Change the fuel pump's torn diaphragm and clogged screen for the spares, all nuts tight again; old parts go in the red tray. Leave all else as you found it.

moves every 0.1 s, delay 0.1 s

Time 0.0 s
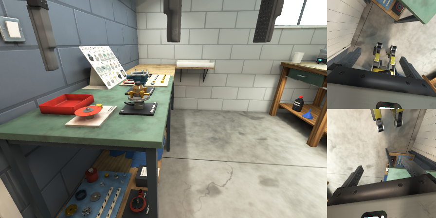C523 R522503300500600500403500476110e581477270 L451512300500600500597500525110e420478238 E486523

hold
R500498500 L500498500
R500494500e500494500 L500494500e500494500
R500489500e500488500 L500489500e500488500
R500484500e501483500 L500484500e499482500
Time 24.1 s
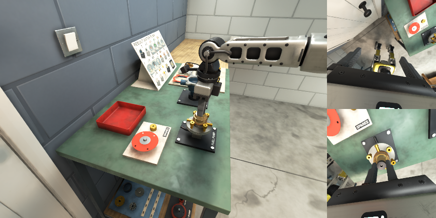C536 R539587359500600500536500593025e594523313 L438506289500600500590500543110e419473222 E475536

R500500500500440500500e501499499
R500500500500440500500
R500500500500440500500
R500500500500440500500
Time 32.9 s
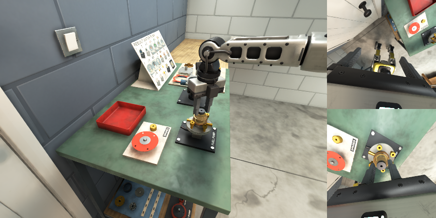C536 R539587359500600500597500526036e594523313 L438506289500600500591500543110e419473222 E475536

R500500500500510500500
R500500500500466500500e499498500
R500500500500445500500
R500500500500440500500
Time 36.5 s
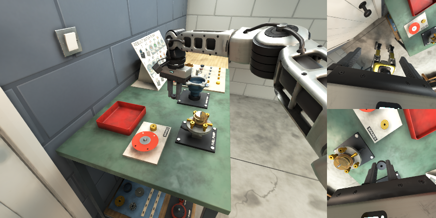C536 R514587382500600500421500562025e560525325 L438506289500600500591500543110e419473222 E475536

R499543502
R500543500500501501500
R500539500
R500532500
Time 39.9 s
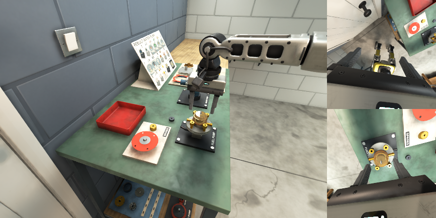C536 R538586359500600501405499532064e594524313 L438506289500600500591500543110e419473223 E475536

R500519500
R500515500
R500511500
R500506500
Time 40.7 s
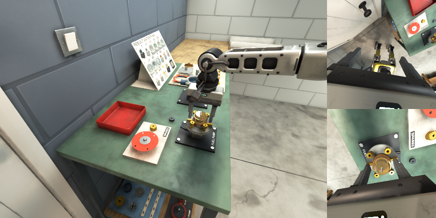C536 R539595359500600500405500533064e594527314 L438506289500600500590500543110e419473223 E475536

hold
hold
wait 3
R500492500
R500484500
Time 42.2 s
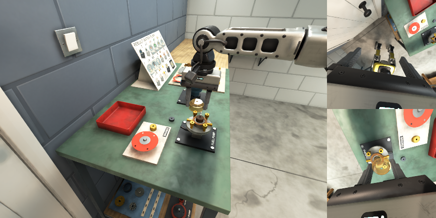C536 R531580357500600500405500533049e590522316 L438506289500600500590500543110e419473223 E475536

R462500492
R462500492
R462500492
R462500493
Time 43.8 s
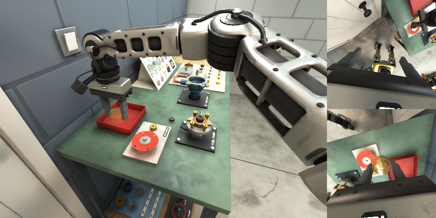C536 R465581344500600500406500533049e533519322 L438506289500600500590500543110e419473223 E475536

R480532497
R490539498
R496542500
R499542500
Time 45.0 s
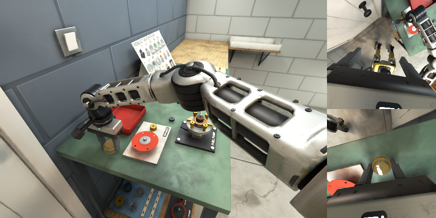C536 R456616342500600500406500533049e521540319 L438506289500600500590500543110e419473223 E475536

hold
hold
hold
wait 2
R500489500
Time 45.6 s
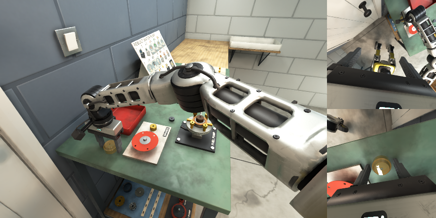C536 R456616342500600500406500533064e521540319 L438506289500600500590500543110e419473223 E475536

R500479500
R500471500
R500468500e504480501
R500466500e503477500
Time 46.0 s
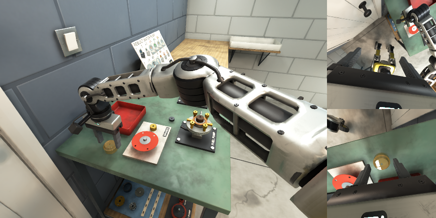C536 R456609342500600500405500533064e522536319 L438506289500600500590500543110e419473223 E475536

R500466500
R501466500
R503466501499501500497
R513467503500507500497
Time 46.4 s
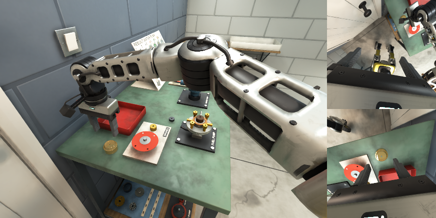C536 R456596342500600500406500533064e524527319 L438506289500600500590500543110e419473223 E475536

R525471505500514500500
R539481507500521500500
R549492510499527500494
R555499511499529500500
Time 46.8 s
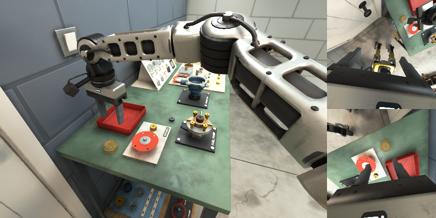C536 R466582344499600501414499550061e535519322 L438506289500600500590500543110e419473223 E475536

R556500511500530500497
R555500511500530499500e548492499
R555500511499530499496e546495496
R555500511499530500500e546497493
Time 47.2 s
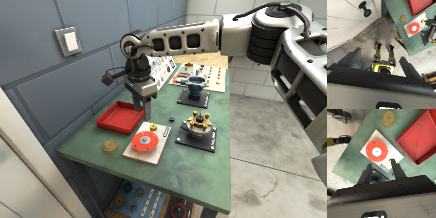C536 R490582349500600501444499583052e557516324 L438506289500600500591500543110e419473222 E475536

R555501511500530500497
R555500511500530499500
R555500511500530499496
R555500511500530500500
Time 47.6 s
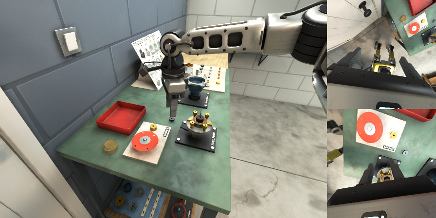C536 R514582354500600500486500599045e577516320 L438506289500600500591500543110e419473223 E475536

R553502510500528500500
R541511508500522499500e523506489
R526521505499514499500
R512524503500507500500
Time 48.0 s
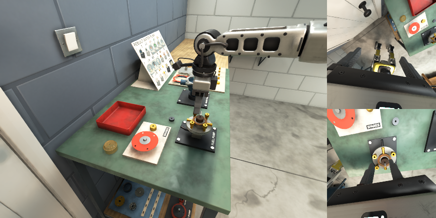C536 R535584358500600500527500596041e592519314 L438506289500600500590500543110e419473223 E475536

R504523502
R500518500
R499513500
R499507500
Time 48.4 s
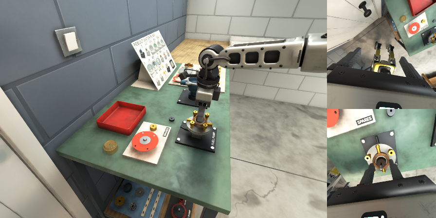C536 R539593359500600500533500594041e593522314 L438506289500600500590500543110e419473223 E475536

R500503500500500500484
hold
hold
hold
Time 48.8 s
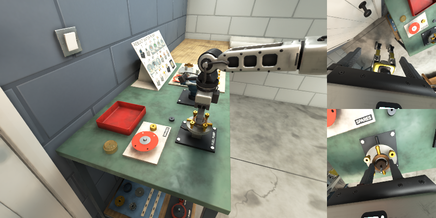C536 R539595359500600500533500595041e593523314 L438506289500600500590500543110e419473223 E475536

hold
hold
hold
hold
R500491500
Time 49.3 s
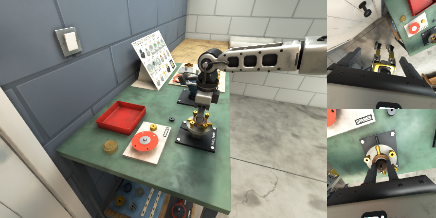C536 R539595359500600500533500595027e593523314 L438506289500600500590500543110e419473223 E475536

R500482500
R500476500
R499474500
R495473501500501500500
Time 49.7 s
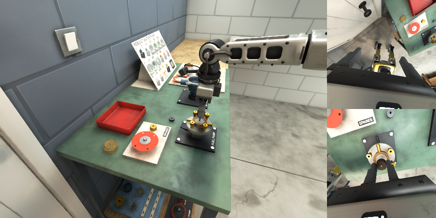C536 R539587359500600500533500595028e594521313 L438506289500600500590500543110e419473223 E475536

R488475504501503500500e491487502
R471485510503507502500e479487509
R455495515504511503500
R447500517505512504500
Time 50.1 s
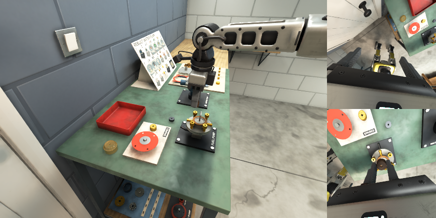C536 R532579361498600503538498593028e589517315 L438506289500600500591500543110e419473223 E475536

R446501517505513505500
R446500517505513506500
R446500518505513506500
R446500518504513506500
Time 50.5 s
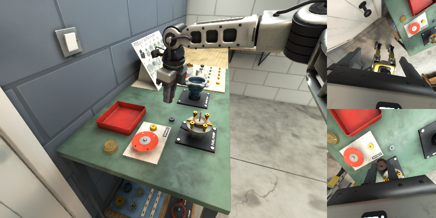C536 R506579369492599511557495582028e572515321 L438507289500600500590500543110e419473222 E475536

R446500518504513506500
R446500518505513506500
R447501517505513507500
R450507517504512507500
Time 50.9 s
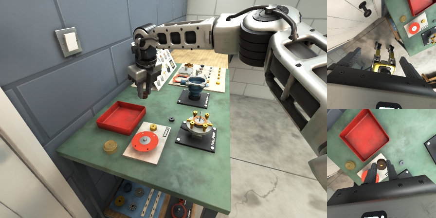C536 R483579376486597519572497569028e551517324 L438507289500600500590500543110e419473222 E475536

R457516515503510506500
R471529510503507504500
R485538506502504502500
R495540504
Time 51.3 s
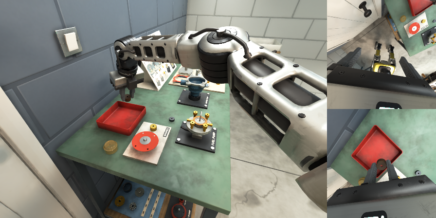C536 R468586381482595524580500559028e533525323 L438507289500600500590500543110e419473222 E475536

R499535502
R501525500
R501516500
R501508500
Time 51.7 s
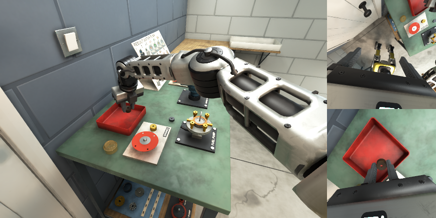C536 R466601382482595525581500558028e530534322 L438507289500600500591500543110e419473222 E475536

hold
hold
hold
hold
R499507501
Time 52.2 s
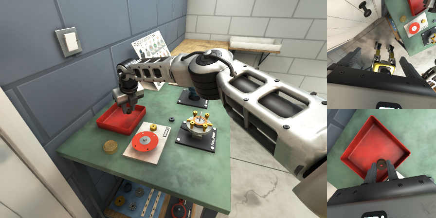C536 R466603382482595525581500558028e530535323 L438507289500600500590500543110e419473222 E475536

R498513502
R497518502
R497518502
R498515501
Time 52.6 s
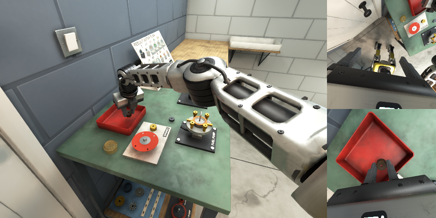C536 R465609383482595525581500558028e527539322 L438507289500600500590500543110e419473222 E475536

R498511501
R499509500
R500507500
R500504500
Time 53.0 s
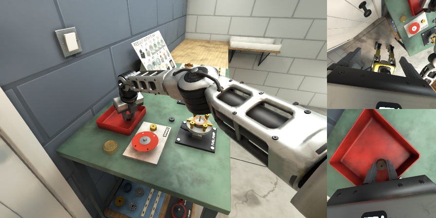C536 R465613383482595525581500558028e525543320 L438507289500600500590500543110e419473222 E475536

R500502500500500500510
hold
hold
hold
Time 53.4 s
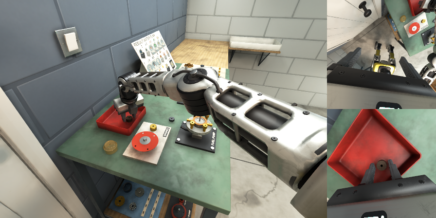C536 R465614383482595525581500558038e524544320 L438507289500600500590500543110e419473222 E475536

hold
hold
R501491498
R502482497
R502473498e510478505
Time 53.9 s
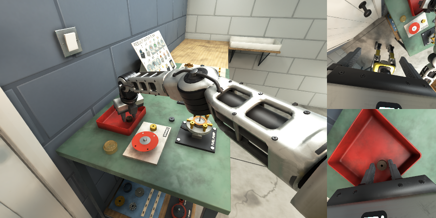C536 R465614383482595525581500558038e525542321 L438507289500600500590500543110e419473222 E475536

R501470499e506477502
R501467500
R501467500
R501467500
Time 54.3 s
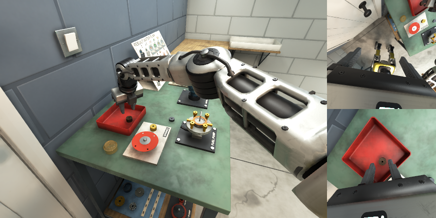C536 R465600382482595525581500558038e529533322 L438507289500600500591500543110e419473223 E475536

R502468499499502501500
R512469497497511502500
R525472495494521503497
R539483492491533505500
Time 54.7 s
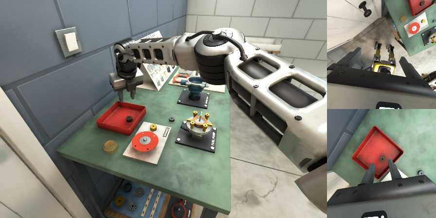C536 R466588382482595525583501556038e533525323 L438507289500600500590500543110e419473222 E475536

R548494490489542507500
R553500489488546506500
R554500488488547506497
R555501488489548505500e542486494
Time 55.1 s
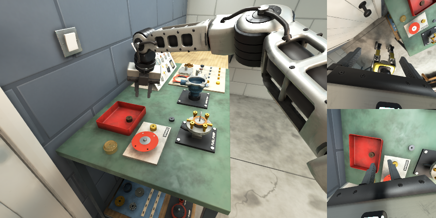C536 R487582378487597519599514497035e551517324 L438507289500600500590500543110e419473222 E475536

R555501488489549504500e542493493
R554501488490549503500e541500493
R554501489491548502497e542506492
R554500489491548500500e539507490
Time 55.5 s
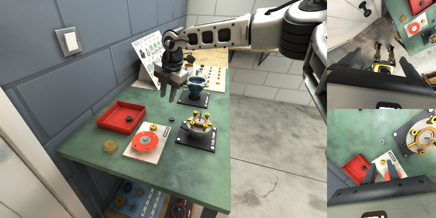C536 R511581372491599512570515430032e570513321 L438506289500600500591500543110e419473223 E475536

R554500488492549500500e539510488
R553500488493549499500e536509486
R551502489494547498497
R540512492495536498500
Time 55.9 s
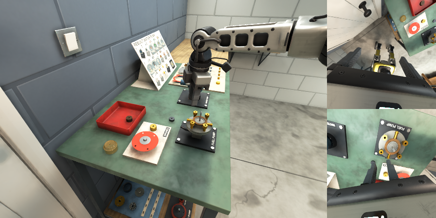C536 R534581367497600505505505400029e588517315 L438506289500600500590500543110e419473223 E475536

R527522495497524498500
R513526497498512499500e507513499
R504524499499504500500e503515502
R500519500e500509502
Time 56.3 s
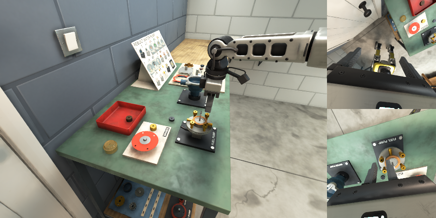C536 R547589365500600500466500406026e595521312 L438506289500600500591500543110e419473223 E475536

R499513500
R499506500
R500502500500500500474
hold
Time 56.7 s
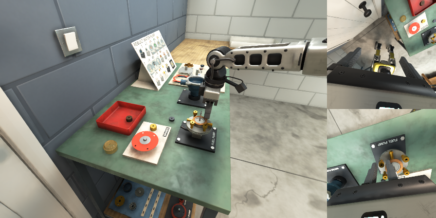C536 R547595364500600500466500406026e595524313 L438506289500600500590500543110e419473223 E475536

hold
hold
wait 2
R500500500500476500500
R500500500500452500500
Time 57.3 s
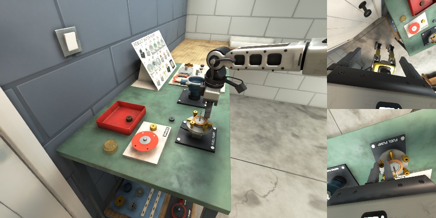C536 R547595365500600500469500405015e595524313 L438506289500600500591500543110e419473223 E475536

R500500500500443500500
R500500500500442500500
R500500500501442500500e500499500
R500500500501442500500
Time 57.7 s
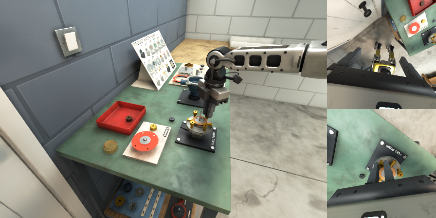C536 R547595365500600500551500414015e595526313 L438506289500600500591500543110e419473223 E475536

R500500500500442500500
R500500500500442500500
R500500500500442500500
R500500500500442500500
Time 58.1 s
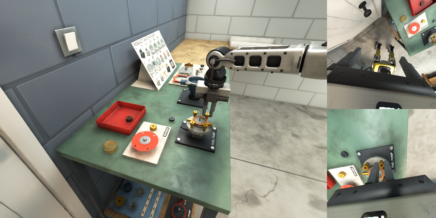C536 R547595365500600500599500483015e595526313 L438506289500600500591500543110e419473223 E475536

R500500500500442500500e500499500
R500500500500442500500
R500500500500442500500
R500500500500442500500
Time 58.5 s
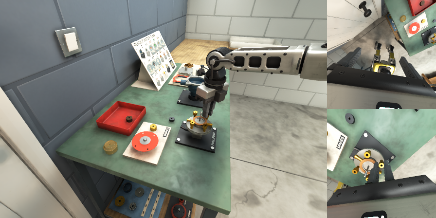C536 R547595365500600500583500556015e596527313 L438506289500600500591500543110e419473222 E475536

R500500500500442500500
R501500500500442500500e500499500
R501500500500442500500
R500500500500442500500
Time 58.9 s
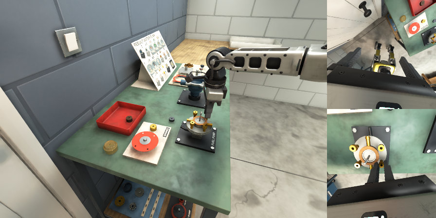C536 R547595365500600500501500600015e596528313 L438507289500600500591500543110e419473222 E475536

R500500500500442500500
R500500500500442500500
R501500501500442500500e500500500
R501500501500442500500
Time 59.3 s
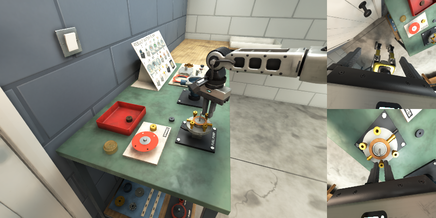C536 R547595364500600500424500565015e596529313 L438507289500600500590500543110e419473222 E475536

R500500501500442500500
R500500501500442500500
R500500501500442500500e499498500
R500500501500446500500
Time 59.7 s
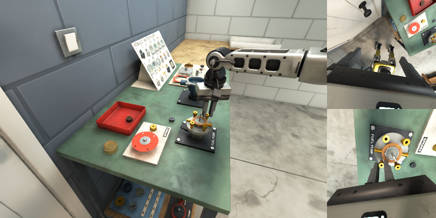C536 R547595365500600500401500484015e596530313 L438507289500600500590500543110e419473223 E475536

R500500501500466500500
R500500501500487500500
hold
hold
